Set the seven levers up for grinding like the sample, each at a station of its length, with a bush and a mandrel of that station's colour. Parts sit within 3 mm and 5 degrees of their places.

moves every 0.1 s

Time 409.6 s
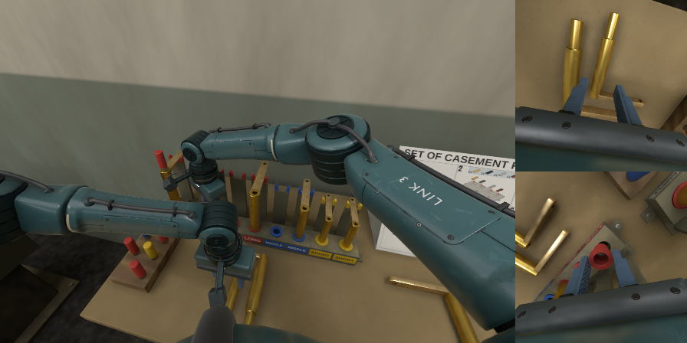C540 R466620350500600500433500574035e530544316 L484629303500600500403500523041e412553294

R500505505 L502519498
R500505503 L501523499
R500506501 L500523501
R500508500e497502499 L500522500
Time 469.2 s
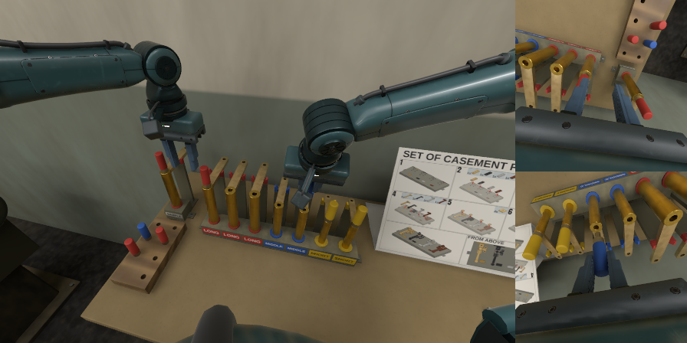C540 R528585338509591541403499523020e594511303 L454578345498600501402498522038e406517288

L444525471500499502500e452507469
L446534471e456514469
L449538473499500499500e460518468
L452543475499501498500e465523469
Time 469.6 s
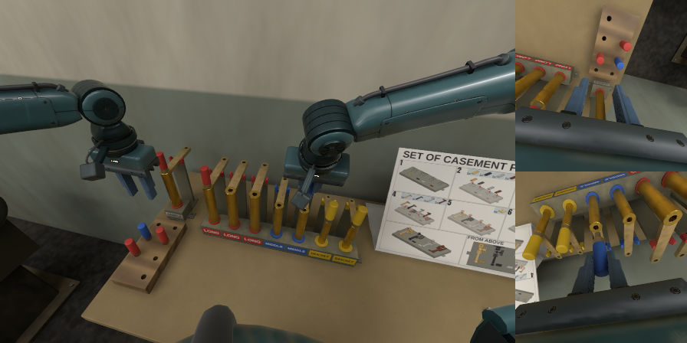C540 R528585338509591541403499523020e594511303 L431592333498600501402498521038e386522274

L456545478e471523471
L468544485500501499500e482520481
L482540492e493516494
L493530497
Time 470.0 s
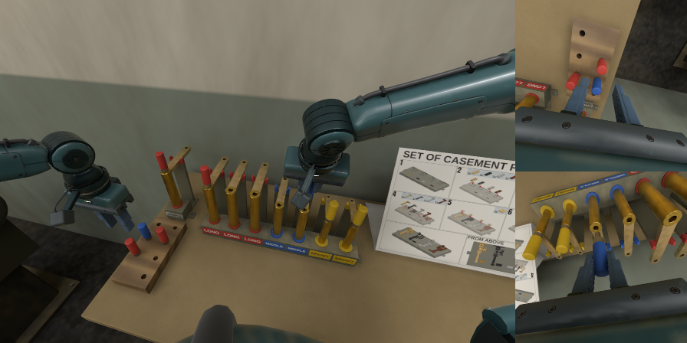C540 R528585338509591541403500523020e594511303 L418608326500600501403500523038e378531266

L498519499
L500509500
hold
hold
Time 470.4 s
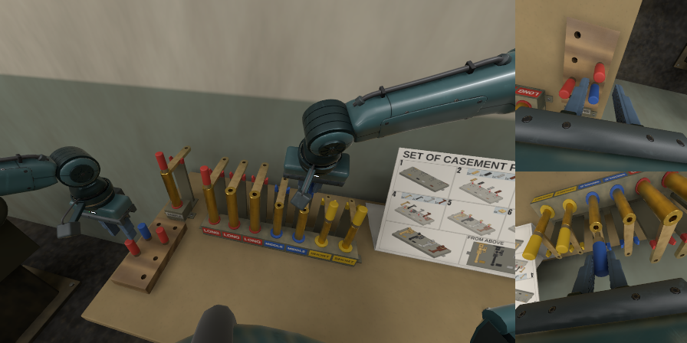C540 R528585338509591541403500523020e594511303 L416616326500600501403500523038e378533267

hold
L500503498
L501507496499500500500
L502513496
L502517498
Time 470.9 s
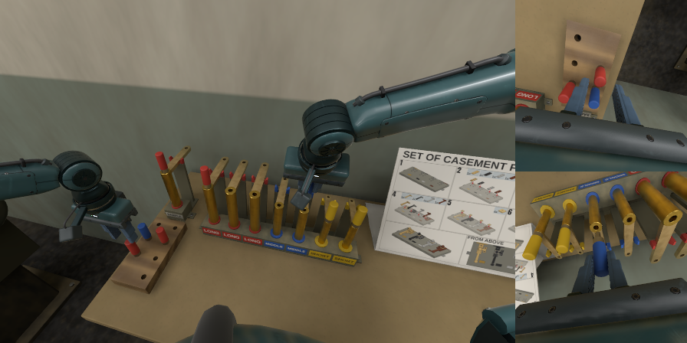C540 R528585338509591541403500523020e594511303 L417619325500600500403500523038e378534267

L501520499
L500520500
L499517500
L500513500500501499462
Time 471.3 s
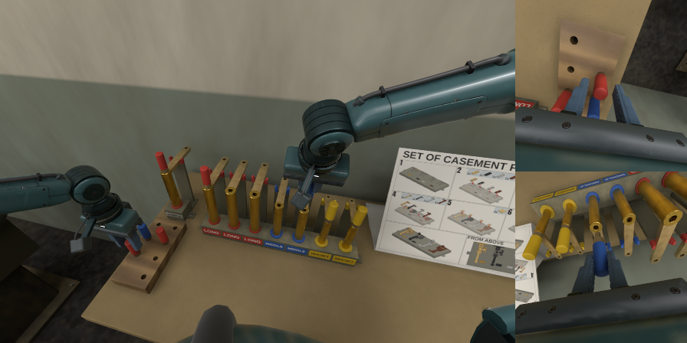C540 R528585338509591541403500523020e594511303 L417627324500600500403500523038e379538269

L500507500
L500503500500500500500
hold
hold
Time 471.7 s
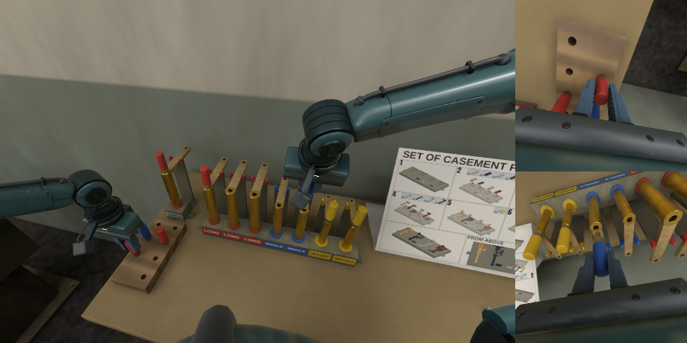C540 R528585338509591541403500523020e594511303 L417629324500600500403500523020e379539269

hold
hold
L500496500
L500491500e499492498
L500481500
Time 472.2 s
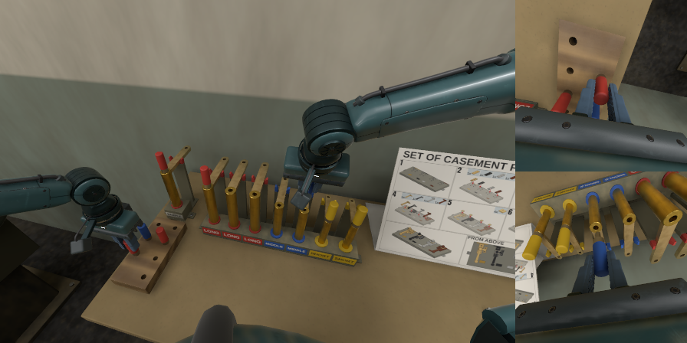C540 R528585338509591541403500523020e594511303 L417627324500600499403500523020e379538269

L502473500
L511462504501500501500
L522455508
L536454512501501502500e516478517
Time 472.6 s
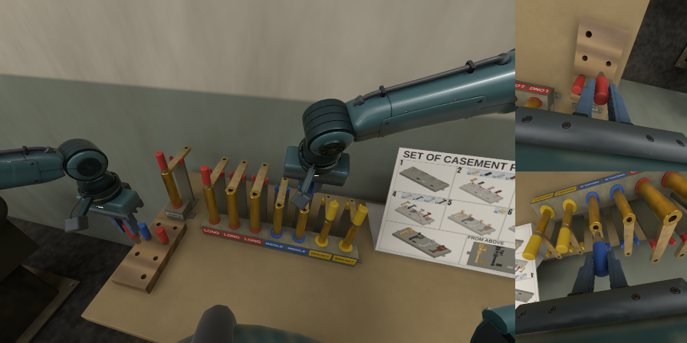C540 R528585338509591541403500523020e594511303 L424610326499600501403499523020e380532269

L547457515502501502500e525476525
L555460516502501502500e532476529
L559464515502501502500e538480531
L561467514e541482529
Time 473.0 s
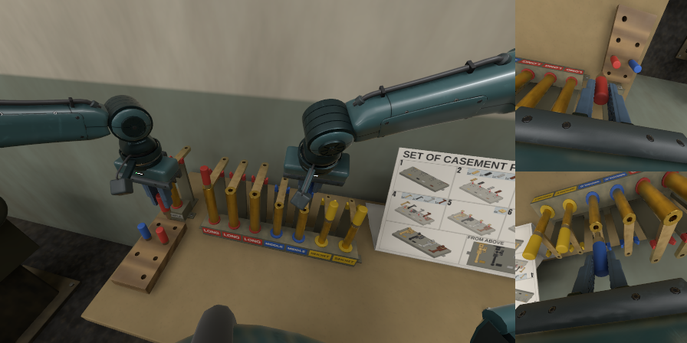C540 R528585338509591541403500523020e594511303 L448593333496600504403495525020e393522281

L561469514500500499500e544486527
L559469517499499498500e547489525
L556469521498499497500e549492523
L548474522498499497500e546495518
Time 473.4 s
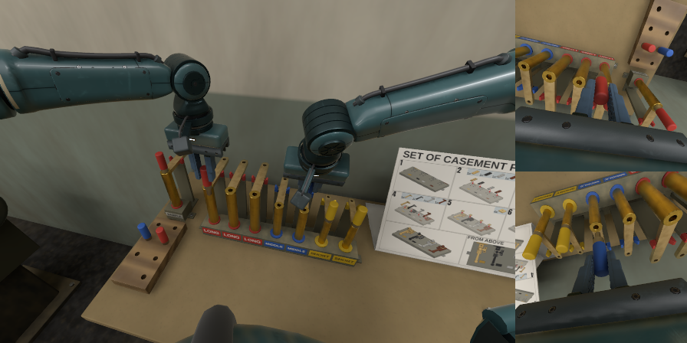C540 R528585338509591541403500523020e594511303 L470581340498600502403497524020e413517292

L537482520498499497500
L522494514
L510504507
L503508503
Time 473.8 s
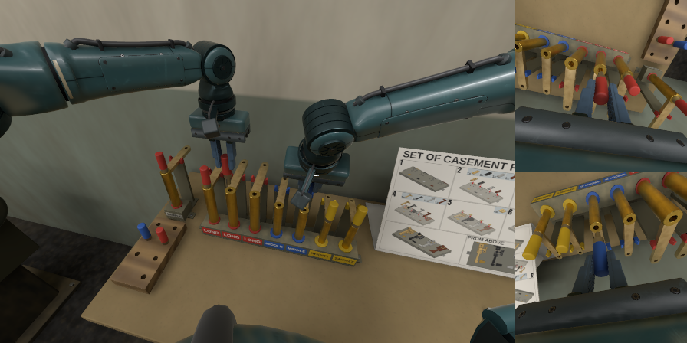C540 R528585338509591541403500523020e594511303 L481578346500600500403500523020e425518296

L501508501
L500505500
hold
hold
hold
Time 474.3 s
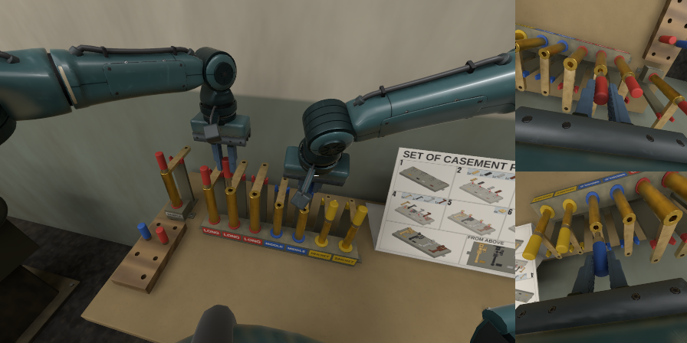C540 R528585338509591541403500523020e594511303 L481580347500600500403500523020e425519296

R500503498 L500503500
R501506497 L501506500
R501508498 L500508499
R501508500 L500508499
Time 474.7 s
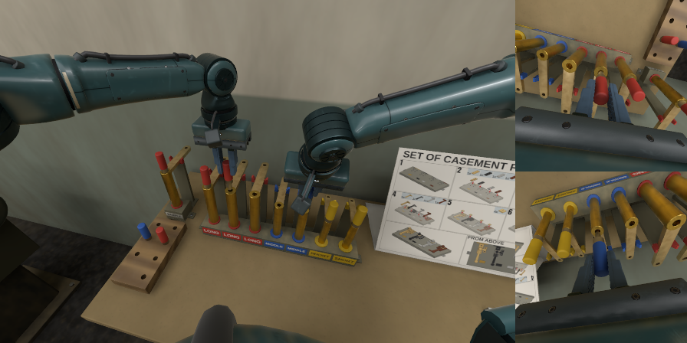C540 R529588337509591541403500523020e594512304 L481583346500600500403500523020e425520297

R501507501 L500507501
R501506502 L500506502
R500507502 L500507501
R500509500 L500508500
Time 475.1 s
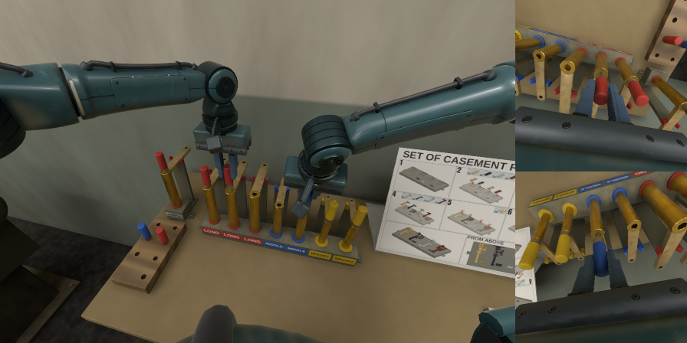C540 R529591338509591541403499523020e594514305 L482586347500600500403500523020e425522297

R500506499 L499506500
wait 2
L500499500
R500500499 L500500500
R500504499e496498501 L500506500
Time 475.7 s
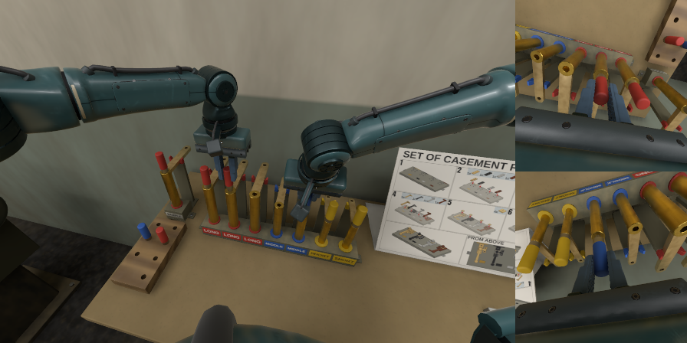C540 R529592338509591541403499523020e593515305 L481588347501600500403501523020e425523297

R500508499499500499515 L500511500500500500515
R500506500 L500509500
hold
hold
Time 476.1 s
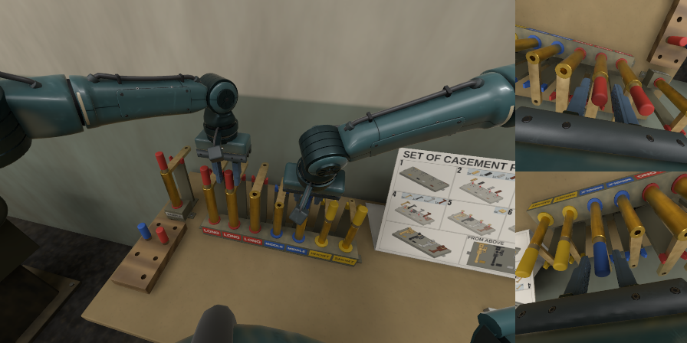C540 R529594338510591541403500523035e592515306 L482591347501600500403501523035e425524298

hold
R500497500 L500497500
R500492500 L500492500
R500483500 L500484500e502489498
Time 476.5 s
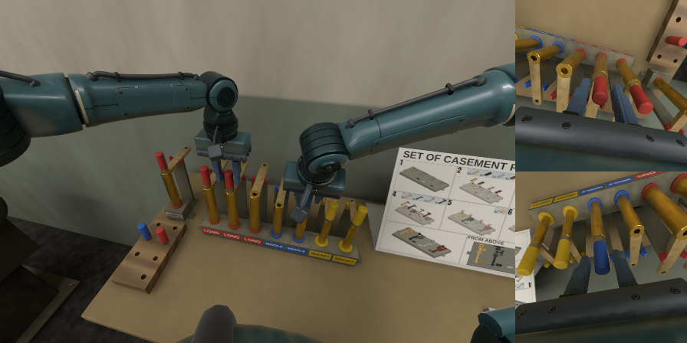C540 R529593338510591540403500523035e593514305 L482589347500600499403501523035e425524298

R499477500 L499478500
R496477500500497500500 L497477499
R490480500499493501503 L492480497
R474487500497488501500 L478486493500501501500
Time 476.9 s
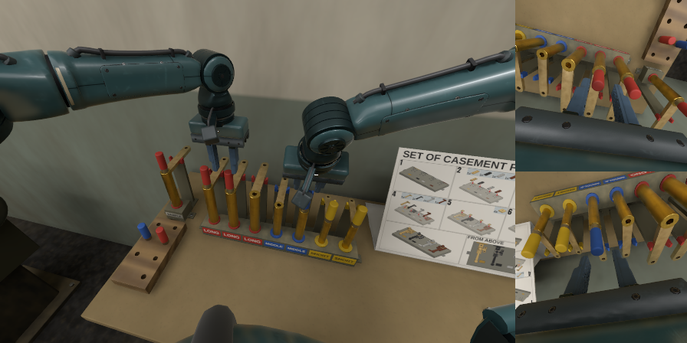C540 R527583338507591540402500518035e594511303 L480580346501600500403501523035e424519296

R457493500495483502500e476495511 L462493490499502503500
R443501498495479502500e466498517 L448502488499502503500e462496484
R436506497496476503500e460504519 L440510488499502503500e456499480
R433510495497474503500e458509519 L437516490e456505479
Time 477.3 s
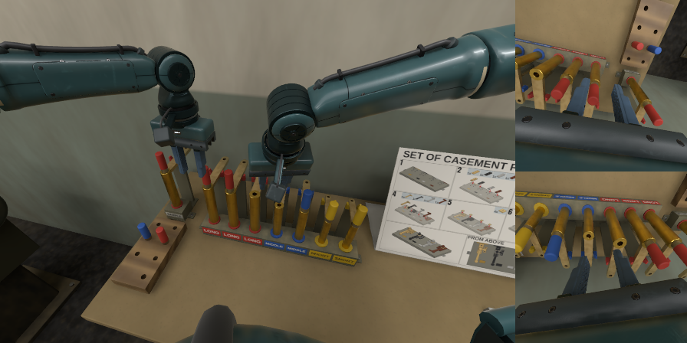C540 R508582337496594535400498493038e580510310 L463579342497600499403497525035e408517289

R433513495499474503500e456513518 L438521492499501502500e460511479
R434516495500474503500e455515515 L440526494e465514479
R434517495502474503500e453517512 L441528496e468515479
R435517496503475502500e451520509 L442530497e471517479
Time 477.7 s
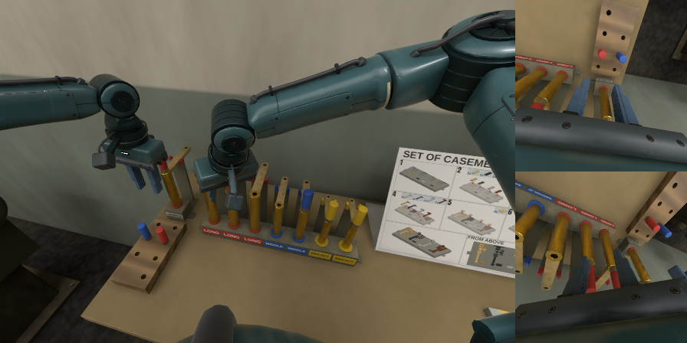C540 R479588335480594528411494455038e560516316 L436589339495600498404496527035e392522280

R435518498503476501500e449522505 L442531498500499499500e474517479
R435519501504477501500e448525501 L442531498501498498500e476518478
R436521503505478501500e448527497 L443529497502498497500e478517477
R443526504505480500500e452530493 L449525495501498497500
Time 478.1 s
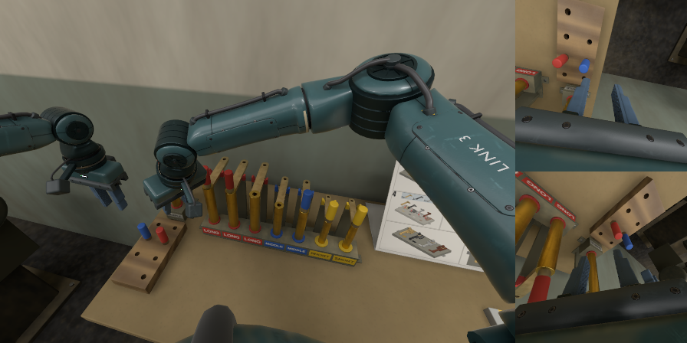C540 R447597334469592523435497424038e537527317 L408604337498600499403499525035e381530270

R453531504504483500500e459532491 L457520495501498498500
R470534503503487501500 L470514496
R485532503502492501500 L482508498
R495525502502496501500 L492503499
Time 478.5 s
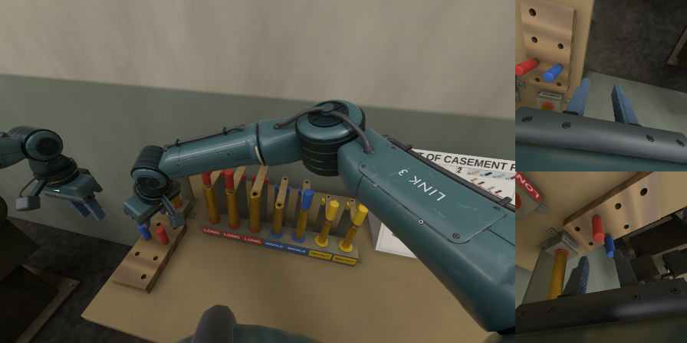C540 R433611335464591519452500413038e524540314 L394611335500600500403501523035e377534265

R499516501
R501508501
R501503501
hold
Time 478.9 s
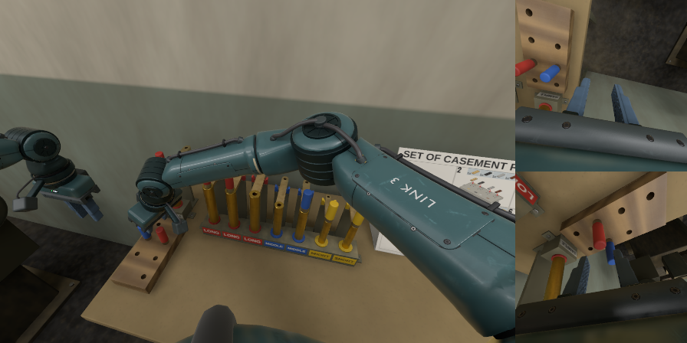C540 R432615335463591520453500412038e524542314 L393611335500600500403500523035e377534265

hold
hold
R500507499
R499515498
R499521499
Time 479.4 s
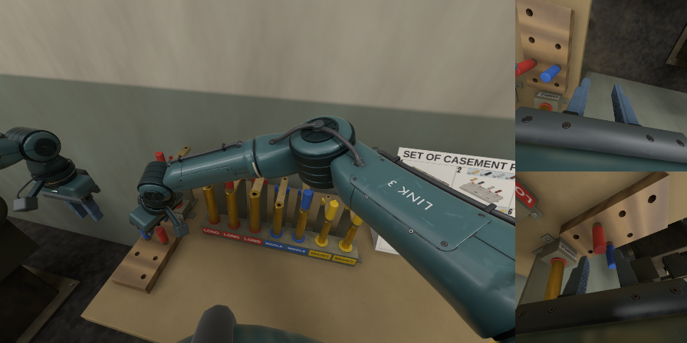C540 R432618335463591520453500412038e523544313 L393611335500600500403500523035e377534265

R500522500
R501520500e497508497
R500515499500500500462
R500508500
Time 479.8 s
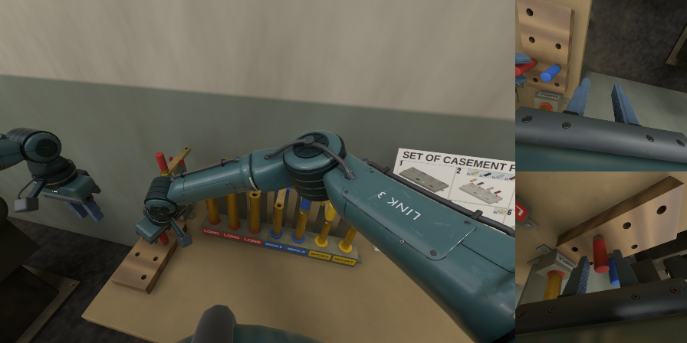C540 R432627335463591520452500412038e521549312 L393611335500600500403500523035e377534265

R500504500
hold
hold
hold
hold
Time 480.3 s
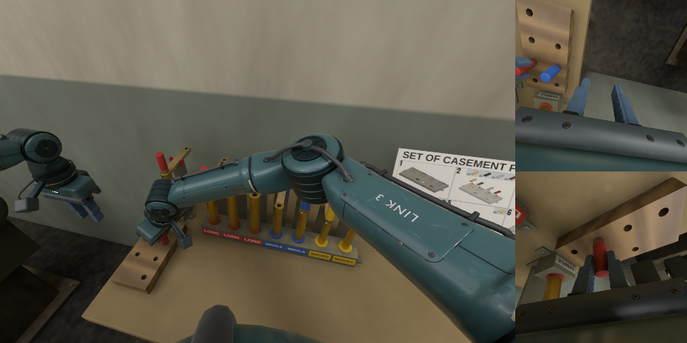C540 R432628335463591520452500412020e521550312 L393611335500600500403500523035e377534265

R500496500 L504494501500500500503
R500492500 L510488502
R500484500 L519478504501499499500
R501478500 L527471505
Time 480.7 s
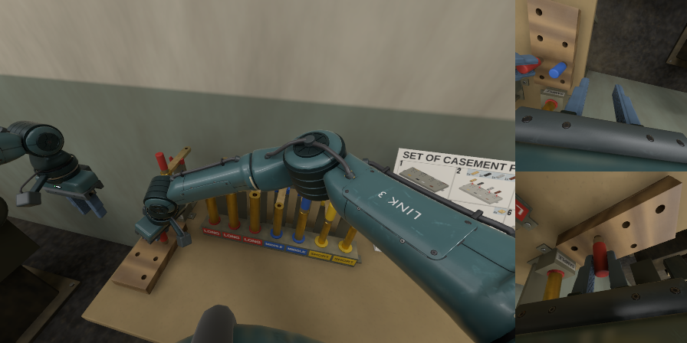C540 R432625335463591520452500412020e522548312 L398606336501600500403501522038e377533265

R507470502499505500500 L532475504501499499500
R514465503497512500500 L534487503
R528463505495519499500e522466508 L535507502500500500500
R541463504494524499500 L534524501499501501500e514504519
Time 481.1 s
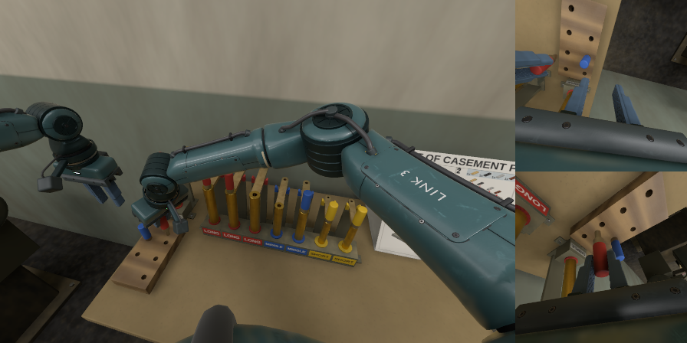C540 R439610336467592522439497421020e528537315 L412601338501600502402501522038e381530270

R550466502494527499500 L525534500e513508518
R553468499495528499500 L515534501499501500500
R555471498496528499500 L506527500
R555471497497528498500 L501517500
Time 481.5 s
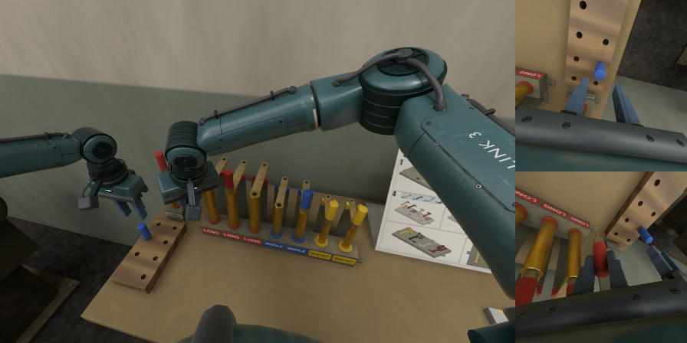C540 R461596336478594527412493452020e545522317 L420614338500600499403501523038e385534275

R556471500499528497500e535470494 L500507500
R555470504501528496500e532469490
R552469511503528496500e528473489
R547468517504526496500e524478489
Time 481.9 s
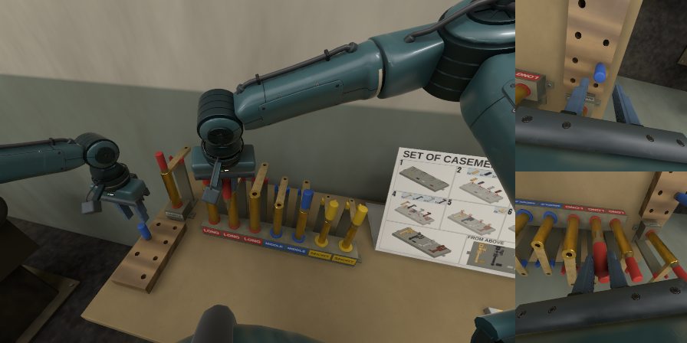C540 R484583338494594535400497492020e560510314 L420616338501600500403501523038e385535276

R537474519505523497500e516483491
R528483518505519498500e508489493
R516495513504513499500
R507505507502507499500
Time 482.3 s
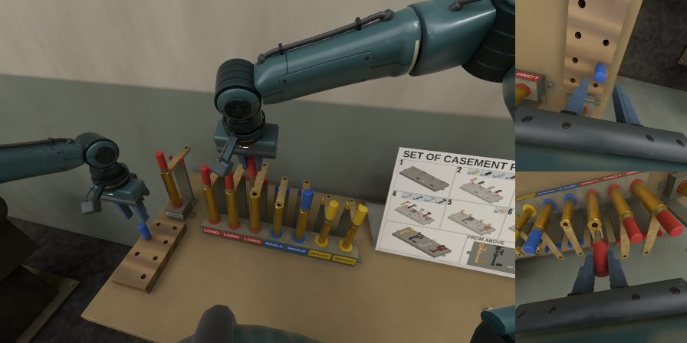C540 R497575345507591540402499520020e564505311 L419616338501600500403501523038e385535276

R502508502501503499500 L500500500
R500507500
R500504500
hold
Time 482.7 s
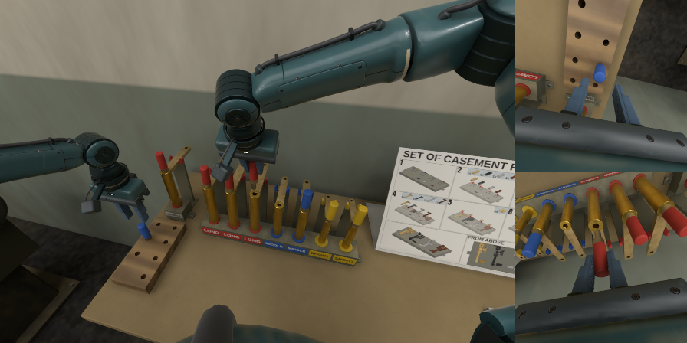C540 R497578346509591541403500523020e563506312 L419616338501600500403501523038e385535276

R500500500
hold
L500501500
R499501498 L501503498
R499502496 L502507497501500501500
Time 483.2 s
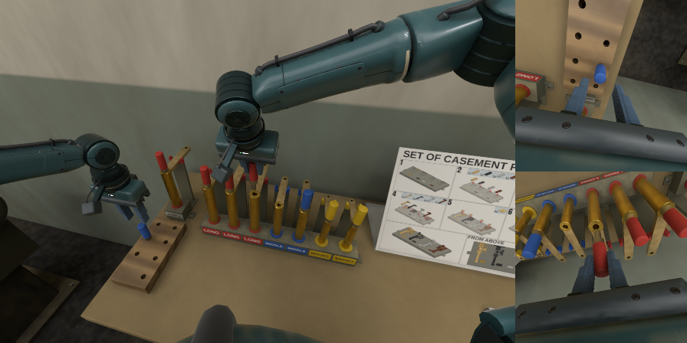C540 R497578345509591541403500522020e563506312 L420617337500600500403500523038e385535276

R500502496 L501513496
R500502497 L501517497
R500505499 L500520499
R500507500 L500521500
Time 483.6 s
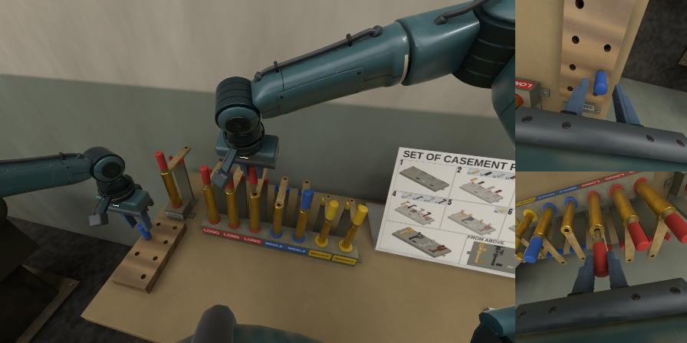C540 R497580344509591541403500522020e563507312 L420624336500600501403500523038e385538276

R501507502 L500518501
R501506503 L500513500500500500462e503504504
R501507501 L500507500
R500508499 L500503500
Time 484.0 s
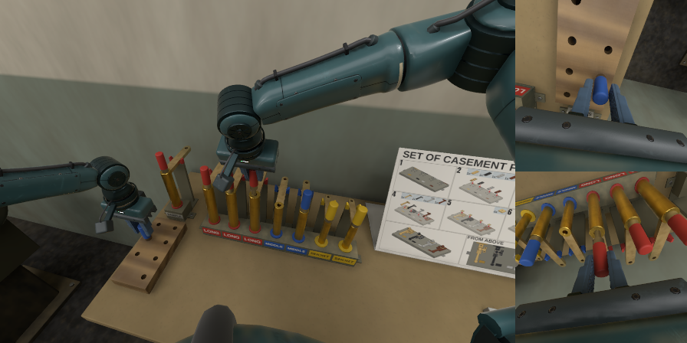C540 R497583345509591541403500522020e563508313 L420629337500600501403500523022e386541278

R500509499
hold
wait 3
R500503499
R500497499
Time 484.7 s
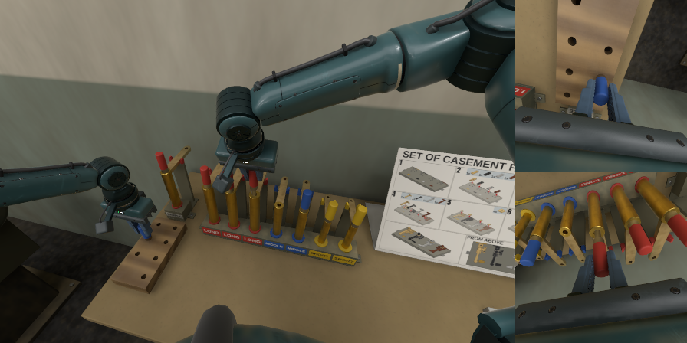C540 R497582345509590542403500522020e563508313 L420629337500600500403500523020e386541278

R501496500
R501496501
hold
R500501500
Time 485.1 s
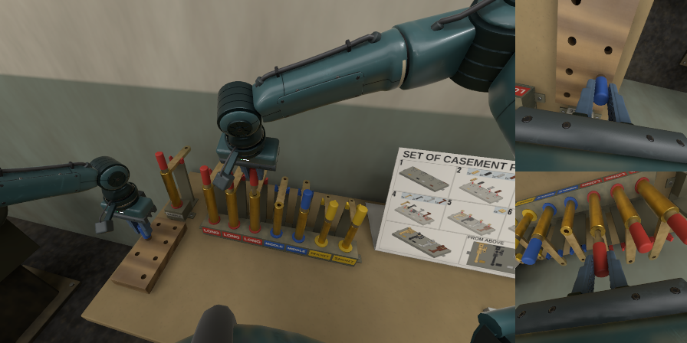C540 R498581345509591541403500522020e563508313 L420629336500600500403500523020e386541278

R500508500
R500512500
R500510500
hold
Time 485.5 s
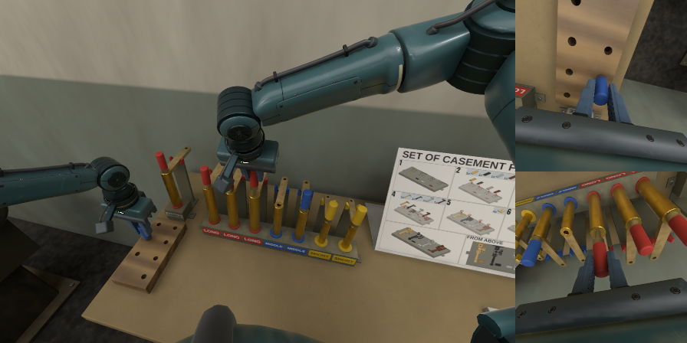C540 R497583345510590542403500522020e563509314 L420630337500600501403500523020e386541278

hold
R500510501
R500508501
R500506501
R500505501
R500504501
R501504501
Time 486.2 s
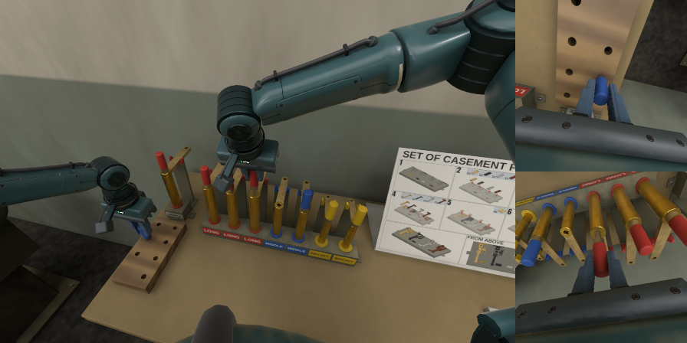C540 R498582345510591541403500522020e563509313 L420629336500600500403500523020e386541278

R501503500
R501503499
R500503499
R500504498
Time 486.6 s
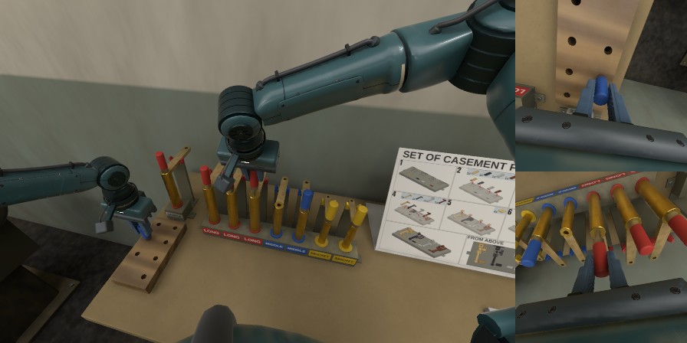C540 R498582345509590542403500522020e563509313 L420629336500600500403500523020e386541278

R499504498
R498504499
hold
hold
R499503500
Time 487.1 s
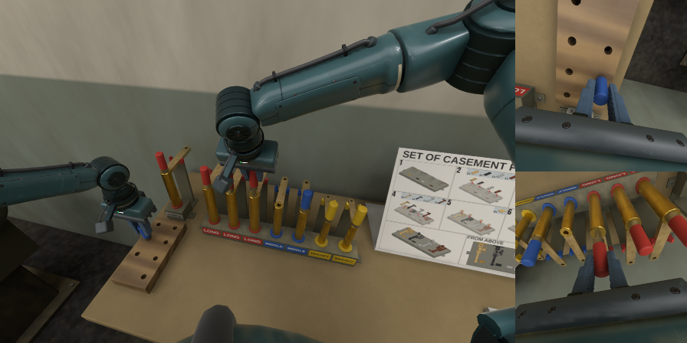C540 R497582345510590542403500522020e563509313 L420629336500600500403500523020e386541278

R498504501
R499504501
R501504501
hold
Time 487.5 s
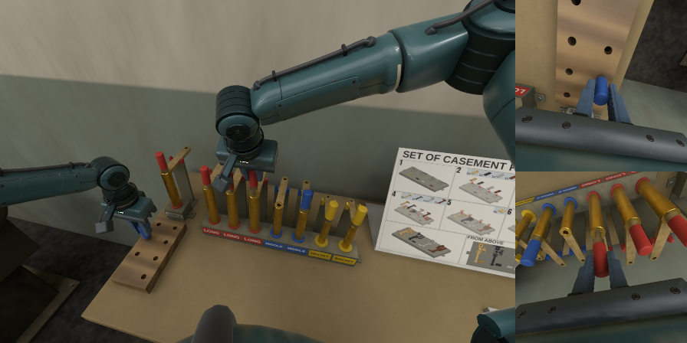C540 R497582345510591541403500522020e563509313 L420629337500600501403500523020e386541278

R502503501
R502503501
R502503501
R502503500
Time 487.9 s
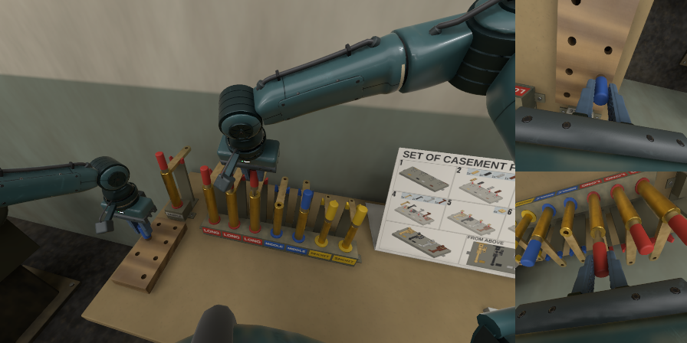C540 R498582345509591541403499522020e564509313 L420629337500600501403500523020e386541278

R503504499
hold
R501504499
R501503498
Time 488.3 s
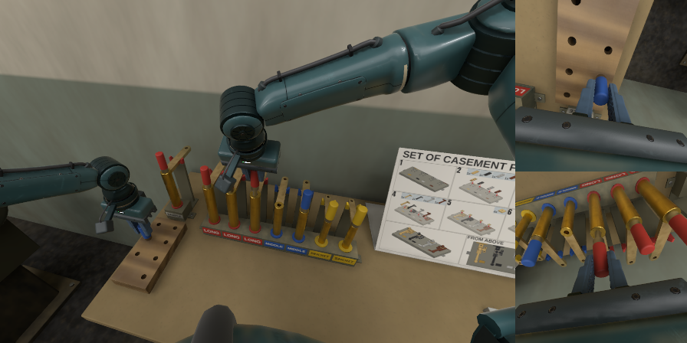C540 R498582345509591542402499522020e564509313 L420629336500600500403500523020e386541278

R501504497
R500504498
R499504498
R498504498
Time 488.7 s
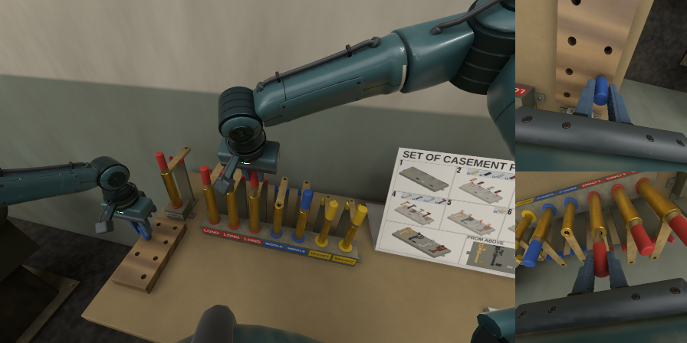C540 R498582344509590542403500522020e564509313 L420629336500600500403500523020e386541278

R498504499
R497504499
R497503499
R496504500499500501500
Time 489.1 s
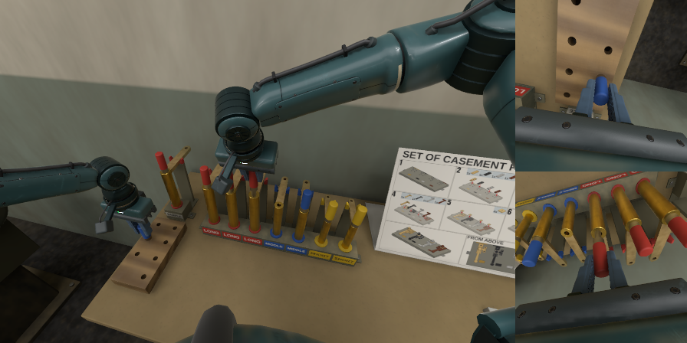C540 R497582344510590542403500522020e562509313 L420629336500600500403500523020e386541278

hold
R499504501
R500503502
R500503503
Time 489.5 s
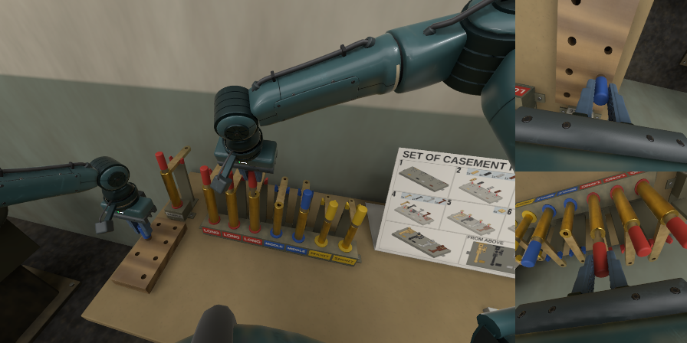C540 R497582344510591541403500523020e562509313 L420629337500600501403500523020e386541278

R500503504
R500503504
R502503503
hold
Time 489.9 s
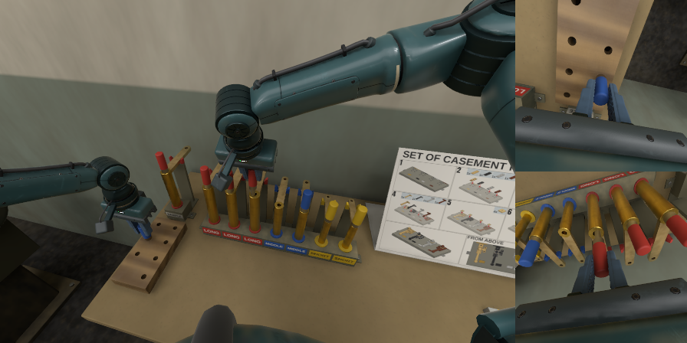C540 R497582345509591541403500523020e563509314 L420629337500600501403500523020e386541278

R503504502
R503504502
R503503501
R504503501
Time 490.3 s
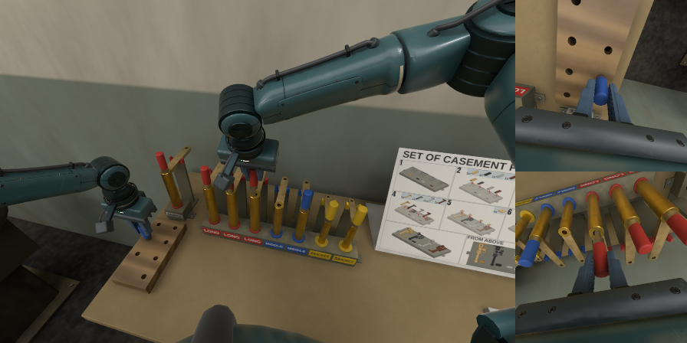C540 R497582345508591541403499522020e564510314 L420629337500600501403500523020e386541278

R504504501
R503504500
R500501500
R499501500500500500500
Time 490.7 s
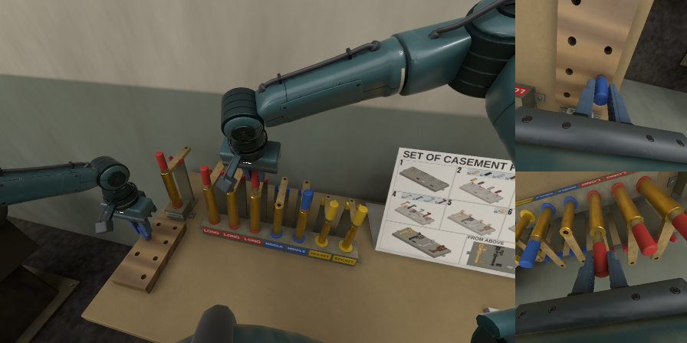C540 R498584345509591541403499523020e564510313 L420629336500600500403500523020e386541277

R499502500500500501500
R499503500501500502500
R500504500501500502500
R499504500
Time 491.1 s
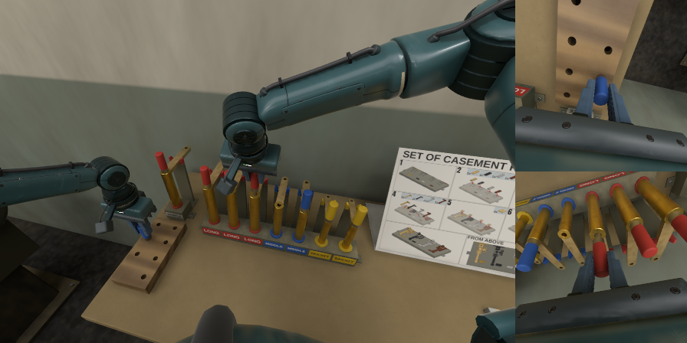C540 R498585345507590542403497522020e565511314 L420629336500600500403500523020e386541278

R499504500500499502500
R499504501
R499504501501500502500
R499505501
